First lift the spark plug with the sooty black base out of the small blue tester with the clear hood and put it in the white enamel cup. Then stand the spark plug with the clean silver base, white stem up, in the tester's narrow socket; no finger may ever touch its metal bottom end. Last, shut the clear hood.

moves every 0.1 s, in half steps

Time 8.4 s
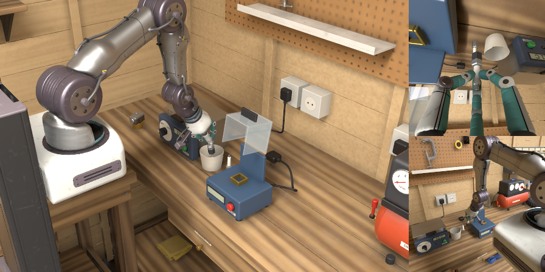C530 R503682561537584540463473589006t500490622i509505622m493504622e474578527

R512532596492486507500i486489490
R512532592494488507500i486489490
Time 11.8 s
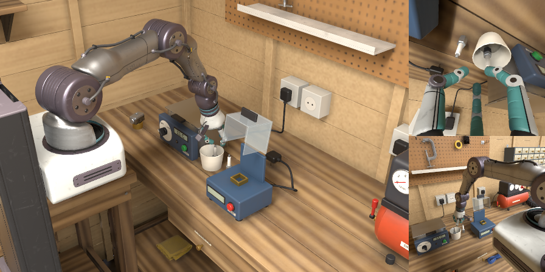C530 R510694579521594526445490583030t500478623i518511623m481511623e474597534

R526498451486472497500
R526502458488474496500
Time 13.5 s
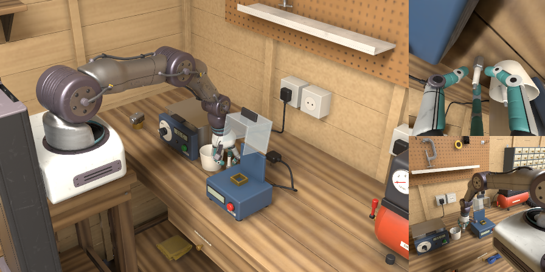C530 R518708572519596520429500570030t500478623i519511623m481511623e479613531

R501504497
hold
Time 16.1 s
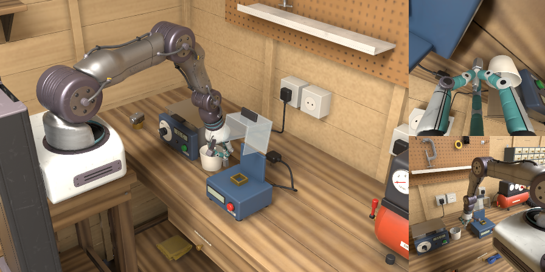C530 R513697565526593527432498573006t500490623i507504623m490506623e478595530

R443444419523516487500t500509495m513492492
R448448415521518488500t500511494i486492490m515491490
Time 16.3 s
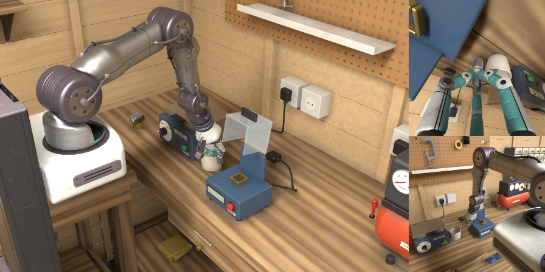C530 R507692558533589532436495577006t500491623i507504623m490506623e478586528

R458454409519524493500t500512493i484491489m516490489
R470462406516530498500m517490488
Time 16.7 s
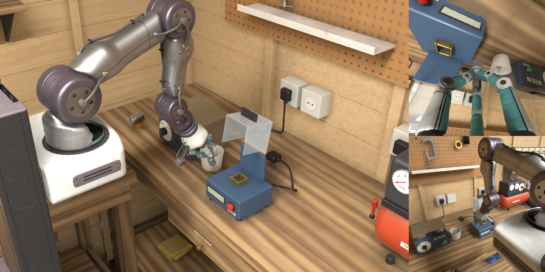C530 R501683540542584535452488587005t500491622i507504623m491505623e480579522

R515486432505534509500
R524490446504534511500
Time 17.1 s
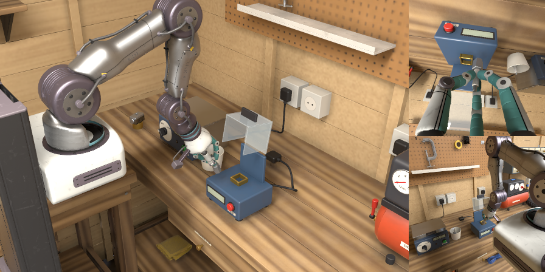C530 R505681529543586528475481595005t500491622i507504623m491505623e484576514

R549502488502528516500
R548504496501522515500
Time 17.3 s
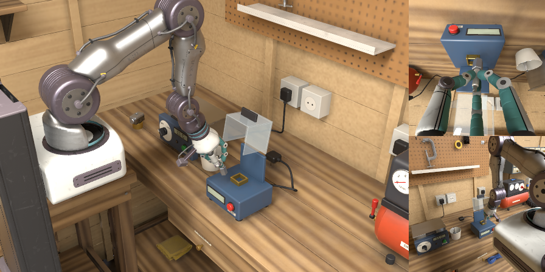C530 R509681528541587526483480596005t500491622i507504623m491505623e485575512

R545506504500516511500
R540508508500510506500
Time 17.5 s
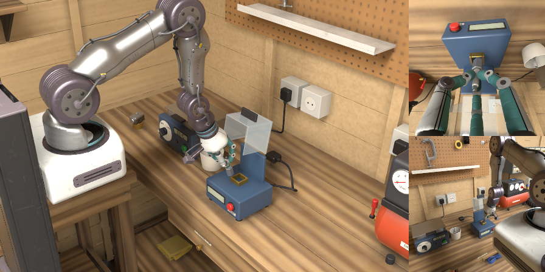C530 R515682528538590522493479597005t500491622i507504623m491505623e485575511

R535510512500506504500
R530510512
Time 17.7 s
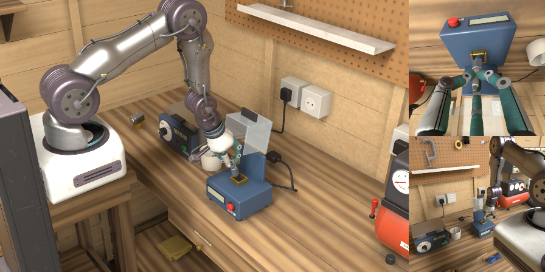C530 R518683530537590521496479598005t500491622i507504623m491505623e486577511

R517506506
R507502502500500500500
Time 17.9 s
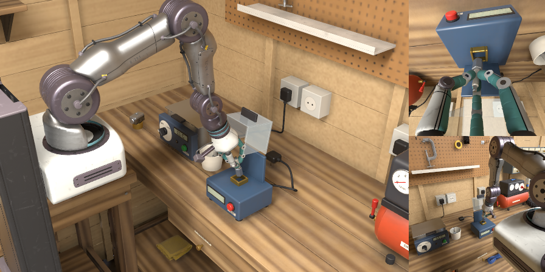C530 R520684531537591521496479598005t500491622i507504623m491505623e487578511

R499498498
hold
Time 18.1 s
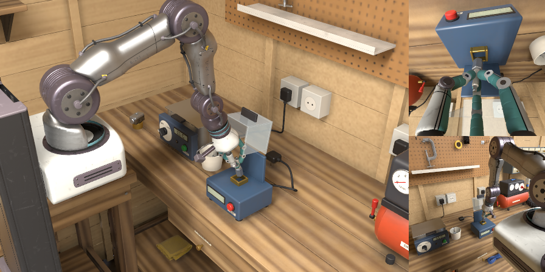C530 R521684531537591521496479598005t500491622i507504623m491505623e487578511

hold
R499504498m516489489
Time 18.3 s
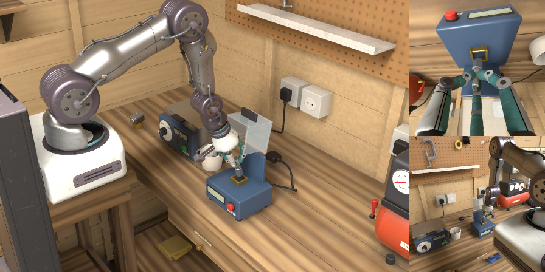C530 R521684531537591521496479598005t500491622i507504623m491505623e487578511

R499508498m516489489
R500510500m516489489
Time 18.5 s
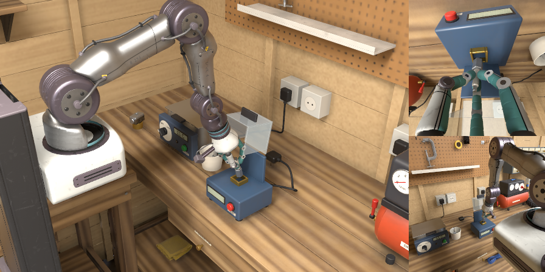C530 R521685531537591521496479598005t500491622i507504623m491505623e487579512

R500508500m516489489
R499508498m516489489
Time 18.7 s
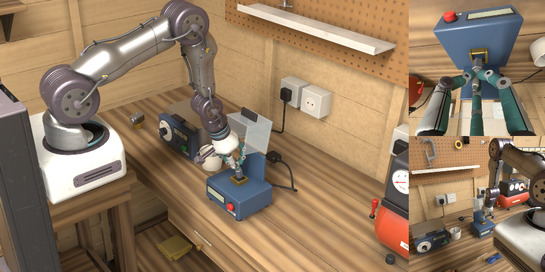C530 R521686532537591521496479598005t500491622i507504623m491505623e487580512

R499510498m516489489
R499510498m516489489
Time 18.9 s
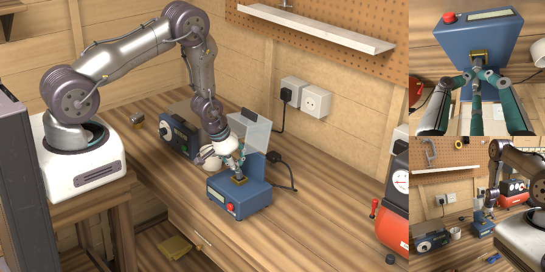C530 R521687531537591521496479598005t500491622i507504623m491505623e488581512

R502510499m516489489
R502508499m516489489
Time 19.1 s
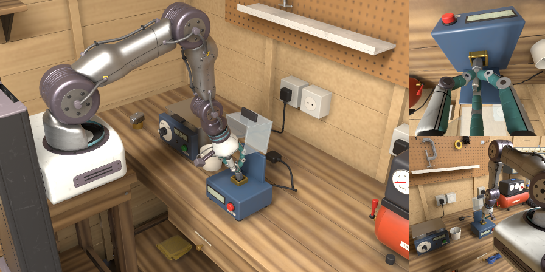C530 R521688532537591521496479598005t500491622i507504623m491505623e488582512

R501508497m516489489
R499508498m516489489
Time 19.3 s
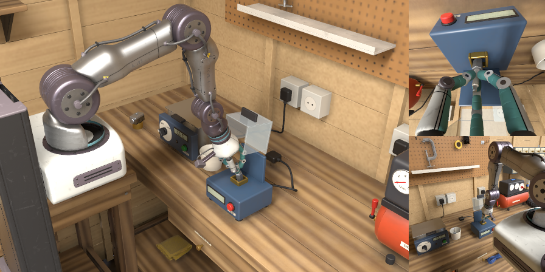C530 R521689532537591521496479598005t500491622i507504623m491505623e488583512

R499510498500498500500m516489489
Ri484492489m516489489
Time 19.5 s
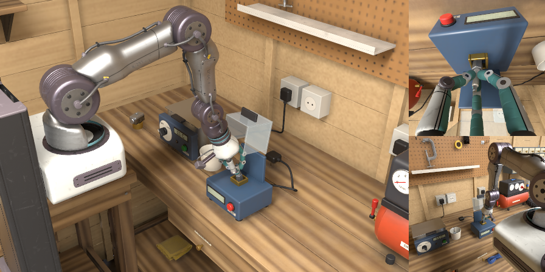C530 R521691532537591521495479598005t500491622i507504623m491505623e488584513

Ri484492489m516489489
R499498498t499512494i484492489m516489489
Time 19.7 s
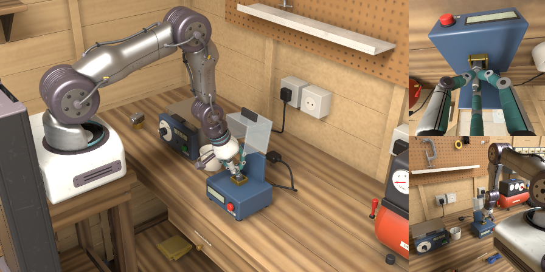C530 R521691532537591521495479598005t500491622i507504623m491505623e488584513

Rt499512494i484492489m516489489
Ri484492489m516489489
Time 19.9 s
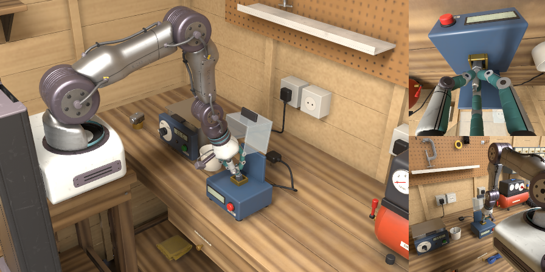C530 R521690532537591521495479598005t500491622i507504623m491505623e488584513

Rt499512493i484492489m516489488
Rt499512493i484492489m516488488
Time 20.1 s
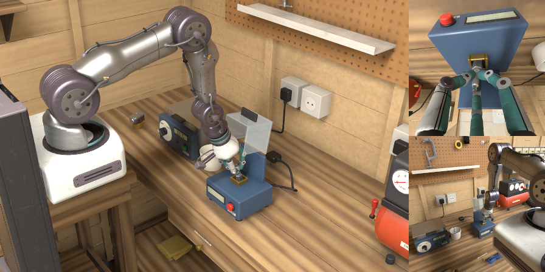C530 R521690532536591521495479598005t500491623i507504623m491505623e488584513

Rt499512493i484492489m516488488
R501500497503500497500t499512493i484492489m516489489
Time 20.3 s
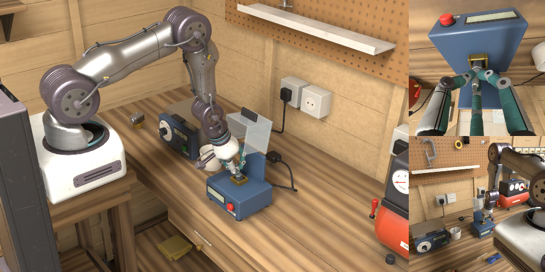C530 R521690532537591521495479598005t500491623i507504623m491505623e488584513

R504500499505500492500t499512493i484492489m516489489
R504500500508500486500t499512493i484492489m516488489
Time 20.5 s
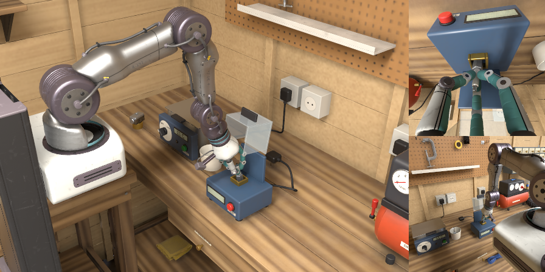C530 R522691532539589522495478597005t500491622i507504623m491505623e489584513

R505500502511502483500t499512493i484492489m516488489
R507500502512502480500t499512493i484492489m516488488
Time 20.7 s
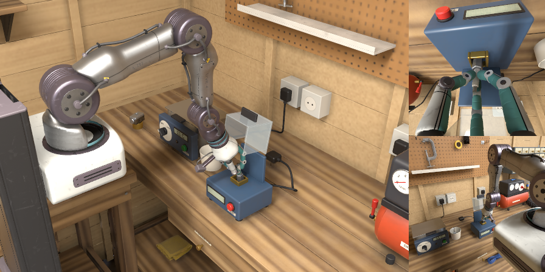C530 R522691533544586525494475597005t500491622i507504623m490506623e489585513

R507500502511500483500t499512494i484492490m517488488
R504500500506500489500t500507497i491496495m510493494
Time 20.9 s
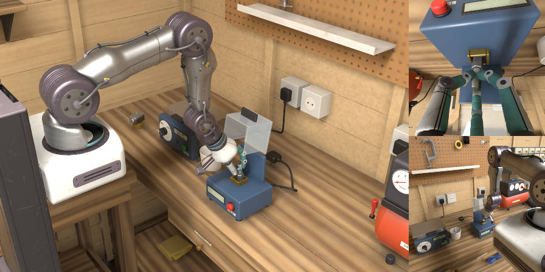C530 R523690533549582528492472596005t500491622i507504622m490506623e489587513

Rt500501500i499500500m501499500
Rt500498500i502501500m499501499
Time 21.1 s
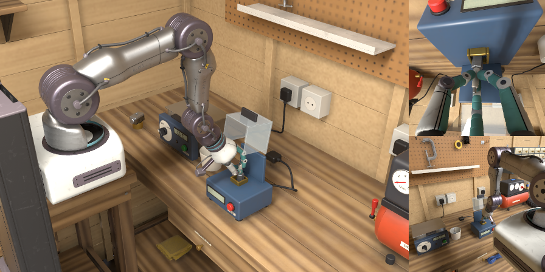C530 R523690533551581529492471595007t500490623i507504623m489506624e489588513

Rt500496500i504502500m497502499
Rt500491500i510506500m493504499
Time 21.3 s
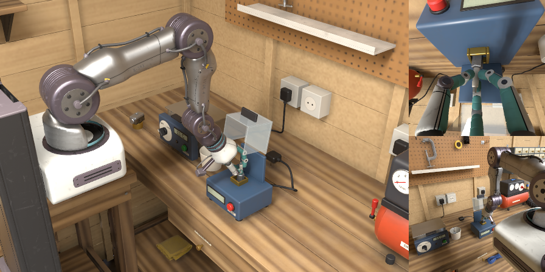C530 R523690533551581529492471595011t500488623i508505623m488507624e489588513

Rt500486500i514508500m489506499
Rt500490500i510506500m492504500
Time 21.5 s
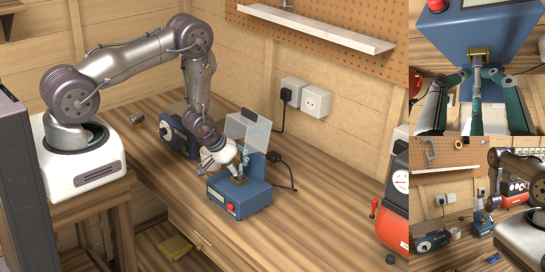C530 R523691533551581529492471595024t500481623i515509623m483510623e489588513

Rt500495500m496502500
hold
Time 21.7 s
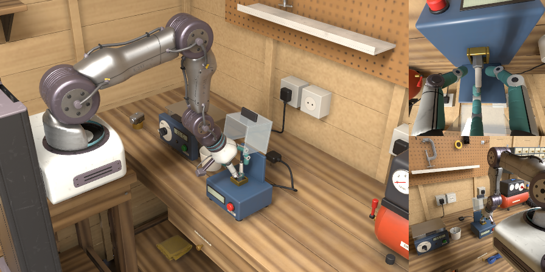C530 R523691533551581529492471595034t500476623i520512623m479512623e489588513

hold
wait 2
R499484496
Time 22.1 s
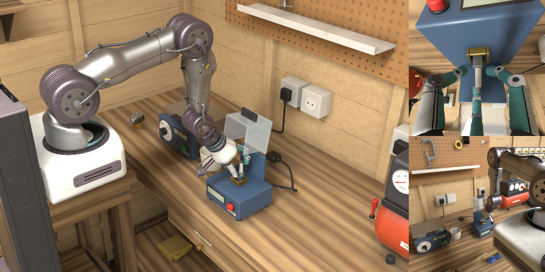C530 R523691533551581529492471595034t500476623i521512623m479512623e489588513

R496468495
R490458491501500497500
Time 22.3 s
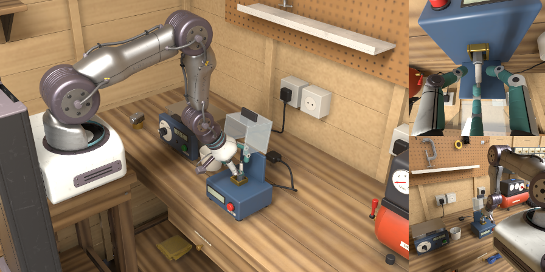C530 R523688533551581529492471595034t500476623i521512623m479512623e489585513

R481454484
R466442472502500495500
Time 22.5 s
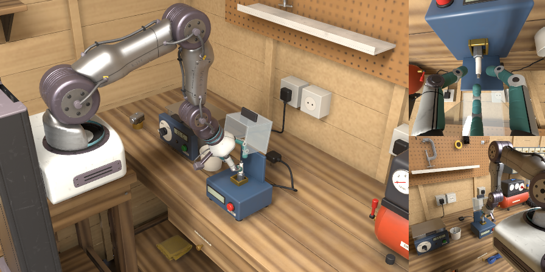C530 R521683532552580530491470595034t500476623i521512623m479512623e488581512

R452428465502500493500
R449412462502500493500
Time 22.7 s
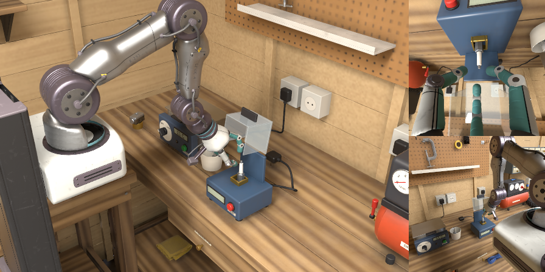C530 R517676528554579530491470595034t500476623i521512623m479512623e485574510

R457402465
R476394482495498504500
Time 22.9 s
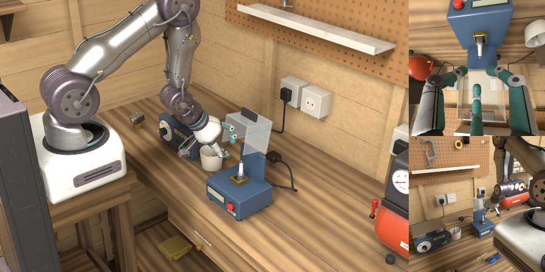C530 R512666525555578531490470595034t500476623i521512623m479512623e481565507

R497392497491496510500
R522400513486494520500
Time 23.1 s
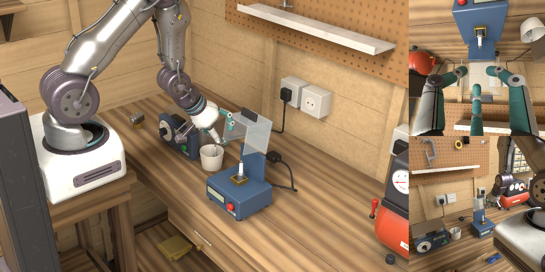C530 R511655524552580529490472596034t500476623i521512623m479512623e472553503

R538414526483494528500
R550436536480494531500
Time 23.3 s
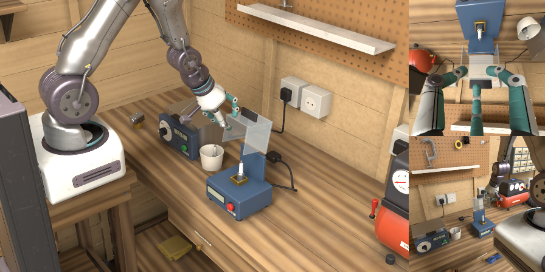C530 R514646527544586525490477597034t500476623i521512623m479512623e466547499

R553460537481494533500
R553480537479494534500
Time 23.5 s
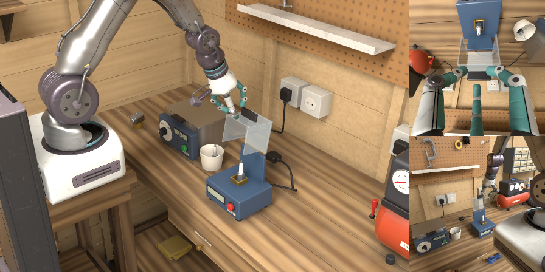C530 R519642531533592519490483598034t500476623i521512623m479512623e467548500

R550490536481494533500
R544502530482494531500
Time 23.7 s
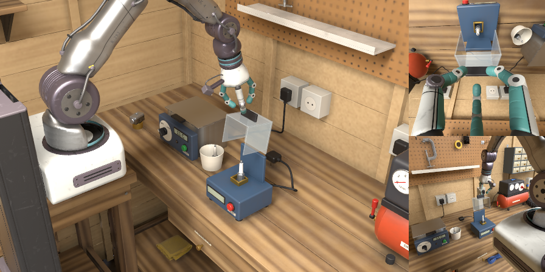C530 R523641534524596514490488599034t500476623i521512623m479512623e472553503

R532512522484496525500
R520522512488496520500
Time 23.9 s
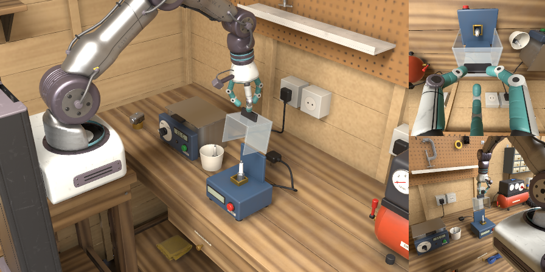C530 R527642537512599507489494599034t500476623i521512623m479512623e477560507

R510528505494498511500
R502530499498498505500
